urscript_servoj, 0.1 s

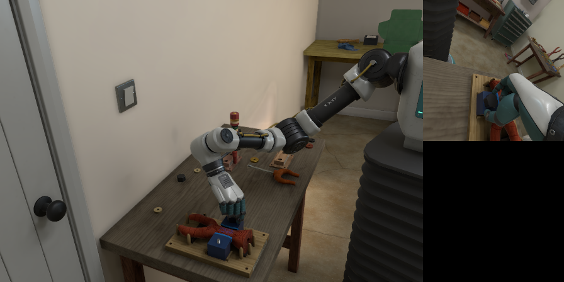R joints 30 35 79 70 -105 -76, 473 -368 81, 0 0 -100, 16 99 0, 25, tips 15 19 124, 15 74 125, 7 43 74, -10 41 66, -21 39 60. Torso joints 366. Base. Camera 1110 207 755, -62 -64 -44, -70 71 -4
servoj([0.5297, 0.6106, 1.3872, 1.2294, -1.8242, -1.3212])
rq_move(189)
set_thumb([0.015, 0.019, 0.124])
set_index([0.015, 0.074, 0.125])
set_middle([0.007, 0.043, 0.074])
set_ring([-0.010, 0.041, 0.066])
set_little([-0.021, 0.039, 0.060])
set_torso([0.366])
set_base([0.000, 0.000, 0.0000])

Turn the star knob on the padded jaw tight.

servoj([0.5311, 0.6096, 1.3839, 1.2281, -1.8250, -1.3226])
rq_move(198)
set_thumb([0.015, 0.023, 0.124])
set_index([0.015, 0.069, 0.125])
set_base([0.000, 0.000, -0.0001])
